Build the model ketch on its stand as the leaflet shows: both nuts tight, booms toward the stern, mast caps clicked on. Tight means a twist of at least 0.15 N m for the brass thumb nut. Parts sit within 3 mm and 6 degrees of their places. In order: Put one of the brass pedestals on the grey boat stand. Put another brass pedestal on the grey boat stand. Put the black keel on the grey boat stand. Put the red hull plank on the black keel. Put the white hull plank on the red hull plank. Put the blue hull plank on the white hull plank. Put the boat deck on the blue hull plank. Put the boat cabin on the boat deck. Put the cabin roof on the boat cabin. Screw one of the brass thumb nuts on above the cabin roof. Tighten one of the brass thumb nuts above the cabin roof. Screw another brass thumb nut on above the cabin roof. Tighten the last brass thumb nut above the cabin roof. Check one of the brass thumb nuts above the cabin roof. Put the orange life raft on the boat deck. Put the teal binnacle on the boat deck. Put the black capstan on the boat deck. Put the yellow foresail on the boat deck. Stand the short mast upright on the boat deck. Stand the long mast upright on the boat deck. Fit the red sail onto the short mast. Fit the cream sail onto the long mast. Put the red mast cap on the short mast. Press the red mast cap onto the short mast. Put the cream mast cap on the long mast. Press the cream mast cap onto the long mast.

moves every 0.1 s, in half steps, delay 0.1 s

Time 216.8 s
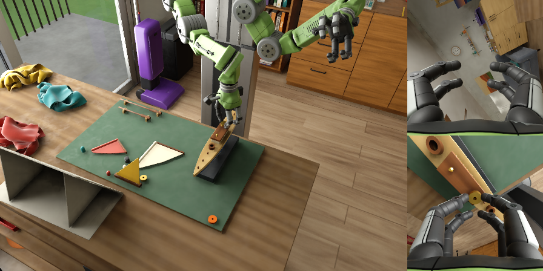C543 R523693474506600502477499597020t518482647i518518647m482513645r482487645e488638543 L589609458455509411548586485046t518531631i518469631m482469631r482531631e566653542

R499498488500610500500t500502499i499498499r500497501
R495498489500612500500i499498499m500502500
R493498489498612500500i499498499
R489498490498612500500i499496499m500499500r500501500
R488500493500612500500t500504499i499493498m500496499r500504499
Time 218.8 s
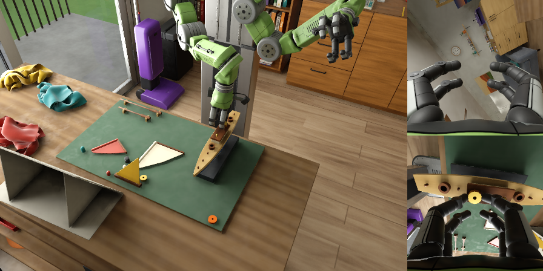C543 R514693474493600502470499405021t518482647i518518646m482516646r482483646e488644543 L589609458455509411548586485046t518531631i518469631m482469631r482531631e566653542

Ri499499500
R499498502500496498500t500501500
Rt500499500i500501500
R499498502500496500500t500498500m500502500r500498500
R500496500500488500500t500498500i500502500m500503500r500497500
R499492496500450500500t500497500i500503500m500504500r500496500
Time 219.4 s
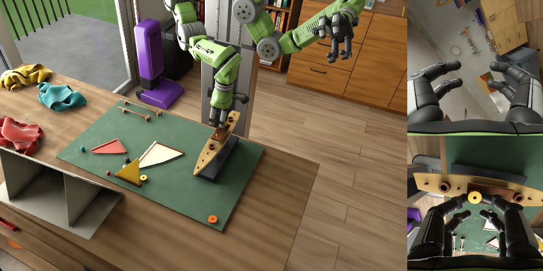C543 R514693474494600501474500403023t518480647i518520647m482517646r482483646e488644543 L589609458455509411548586485046t518531631i518469631m482469631r482531631e566653542

R498488490500410500500t500497499m500504500r500496500
R501490487500392500500
R505494488500388500500m500502501
R508498490500388500500
R510500491500388500500
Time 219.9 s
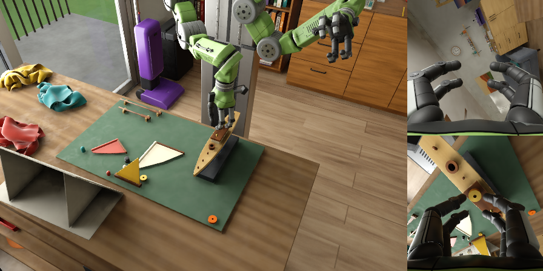C543 R515691470495600496558500418029t518477646i518522647m482522646r482478646e488643543 L589609458455509411548586485046t518531631i518469631m482469631r482531631e566653542

R511498493498388500500
R514498497500388500500
R515498501500388500500
R515498503500388500500
R514498507500386498500
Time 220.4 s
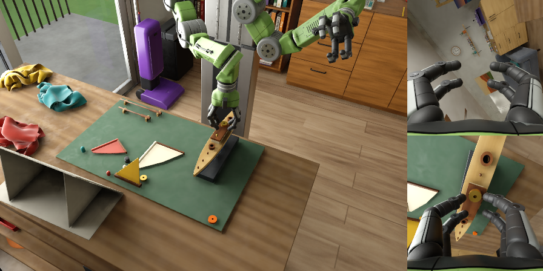C543 R519691468501600494598500521030t518477646i518522647m482522647r482478646e488641542 L589609458455509411548586485046t518531631i518469631m482469631r482531631e566653542

R513500509500388500500
R511498512500390500500
R510498516500388500500
R506498517500388500500
R502498518500388500500
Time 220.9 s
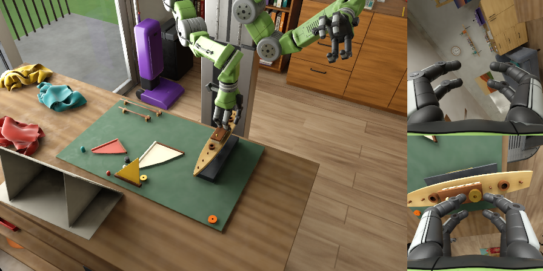C543 R522691471506600498540499592030t518477646i518522647m482522647r482478646e488639543 L589609458455509411548586485046t518531631i518469631m482469631r482531631e566653542

R500498518500388500500
R496500519500388500500
R492498518500388500500e499480502 Le502502500
R489498515500388500500
R489500513500388500500
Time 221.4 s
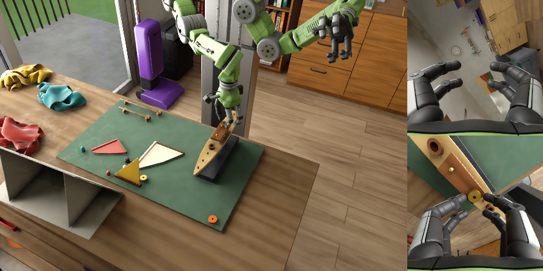C543 R522691475504600504439499579030t518477646i518522647m482522647r482478646e488635544 L589609458455509411548586485046t518531631i518469631m482469631r482531631e566653542

R486500512500388500500
R483498508500388500500
R483498504500388500500
R484498502500388500500
R484500500500388500500
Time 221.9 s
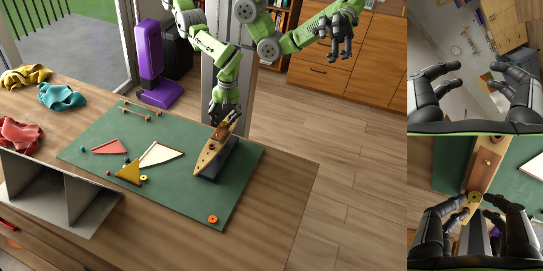C543 R518691477499600506401500486030t518477646i518522647m482522647r482478646e488631544 L589609458455509411548586485046t518531631i518469631m482469631r482531631e566654542

R486504495500388500500
R488510493500396500500
R493508496500436500500
R496500501500478500500
hold
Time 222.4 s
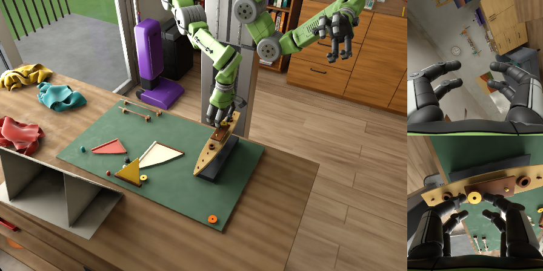C543 R515693475495600503443500418030t518477646i518522647m482522647r482478646e488629544 L589609458455509411548586485046t518531631i518469631m482469631r482531631e566654542

hold
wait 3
R500500502t500504501i500495500m500495500r500504501
R501500504500502502500
R501500504500506502500t500505500r500504500
R501498506500516500500t500506498i500492497m500492497r500508497
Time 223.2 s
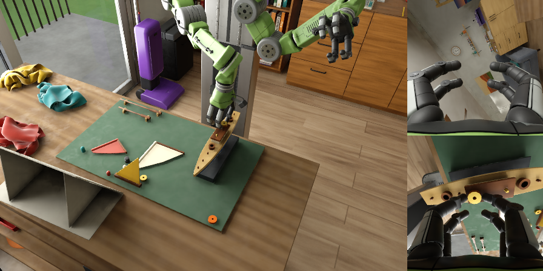C543 R515693475494600504442499419023t518480647i518519647m482518647r482481647e488629544 L589609458455509411548586485046t518531631i518469631m482469631r482531631e566654542

R504498509498552499500t500510496i500485495m500486495r500513495
R509498510498590500500
R513498509500608500500t500507497i500488496m500494498r500506498
R514498507500612500500t501505498i500491497m500501501r500499501
R515498504500612498500t501504499i500494498m500504502r500496502
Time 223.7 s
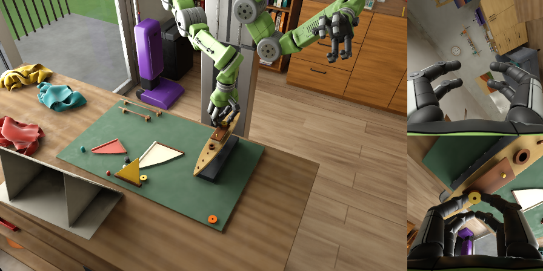C543 R517693477497600506403499475019t518482646i518517646m482506643r482492643e488632544 L589609458455509411548586485046t518531631i518469631m482469631r482531631e566654542

R515498501500612498500t501503499i500496499m500505502r500495502
R514498497500612500500i500496499m500505502r500495502
R513498495500612500500t500502499i500497499m500504501r500496501
R511500493498612500500t500502500m500503501r500497501
R508498490498612500500
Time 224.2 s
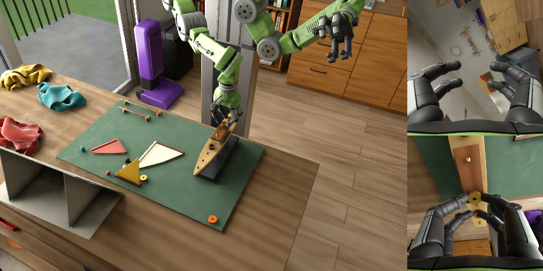C543 R522693476504600505430499572020t519481646i518517646m482513645r482486646e488636543 L589609458455510411548586485046t518531631i518469631m482469631r482531631e566654542

R505498488500612500500t500503499i500496499m500501500r500501500
R503500487500612500500t500501500i500498500m500502501r500498501
R499500486500612500500
R495498487500612498500
R491500490498612499500r500499500
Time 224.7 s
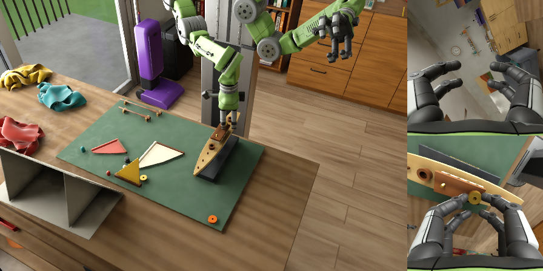C543 R523693472506600499529499596021t518481647i518518647m482515646r482484647e488639543 L589609458455509411548586485046t518531631i518469631m482469631r482531631e566654542

R489500490500612500500
R488500493500612500500
R485500496500612500500
R483500498500612500500
R484500500500612500500
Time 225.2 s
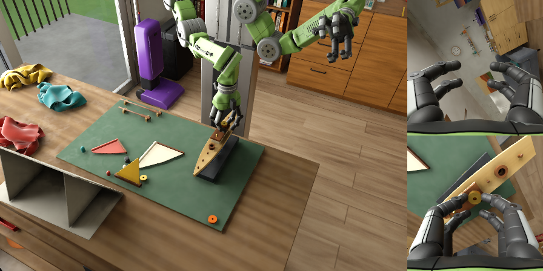C543 R519693469501600494599499512021t518481647i518518647m482515647r482483647e488641543 L589609458455509411548586485046t518531631i518469631m482469631r482531631e566654542

R483500504498612500500
R483500508498612500500
R484500510500612500500
R486500512500612500500
R489500515500612500500
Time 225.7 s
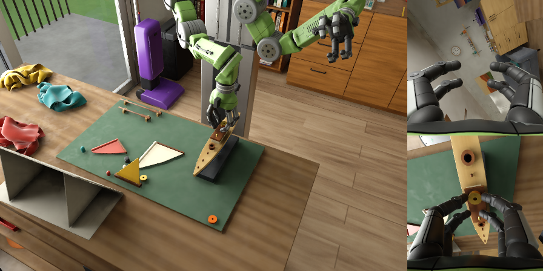C543 R515693470496600495567499426022t518481647i518518647m482515647r482483647e488643543 L589609458455509411548586485046t518531631i518469631m482469631r482531631e566654542

R492500518500612500500
R496500519500612500500
R500500518500604500500
R499500513500564500500
R498500507500524500500
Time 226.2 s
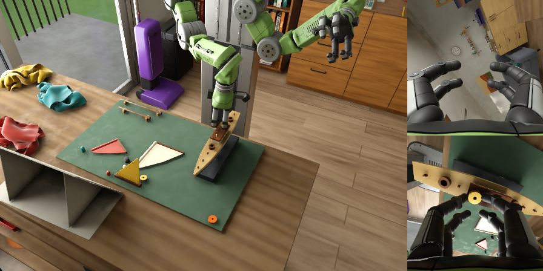C543 R514693474494600501475499403022t518481647i518519647m482515647r482483647e488644543 L589609458455509411548586485046t518531631i518469631m482469631r482531631e566654542

hold
hold
R499500502500496502500i500498500
R499500502500494502500t500501500i500499500
R499500502500494500500t500499500i500501500
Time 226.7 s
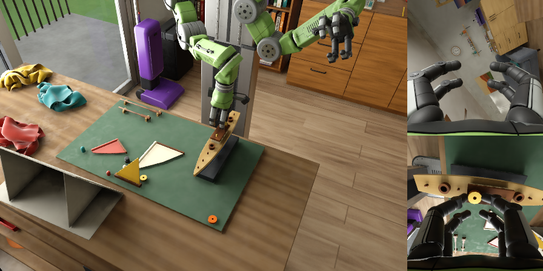C543 R514693474493600501472499404022t519481647i518518647m482515647r482483647e488644543 L589609458455509411548586485046t518531631i518469631m482469631r482531631e566654542

R499500502500488500500t500498500i500502500m500502500r500498500
R497494497500450500500t500498500i500503500m500503500r500497500
R498488490500408500500t500497500i500503500m500504500r500496500
R501488485500390500500t500497500i500504500m500504500r500496500
R505494486500388500500i500502500m500505500
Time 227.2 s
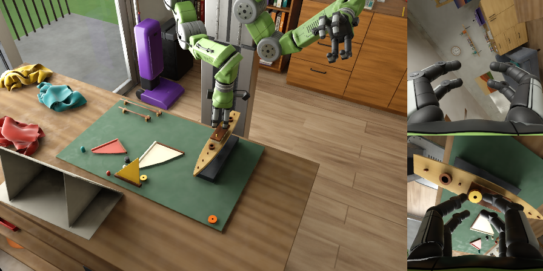C543 R514691472494600497530499405029t519477647i518522647m482519647r482480647e488643543 L589609458455509411548586485046t518531631i518469631m482469631r482531631e566654542

R508498490500388500500t500500499r500498500
R510498491500388500500
R513498493500388500500
R514498497500388500500i500499500
R515498501500388500500
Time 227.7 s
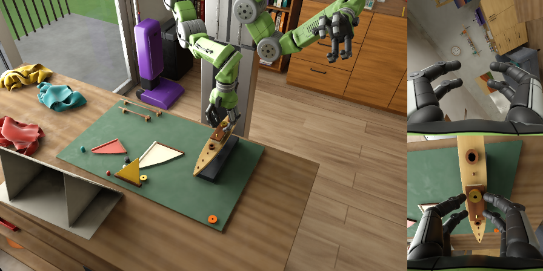C543 R517691469499600494595499469030t519477646i518523647m482523647r482478647e488641543 L589609458455509411548586485046t518531631i518469631m482469631r482531631e566654542

R515498503500388500500
R514498507500388500500
R513498511500388498500
R512498514500388498500
R510498514498388500500
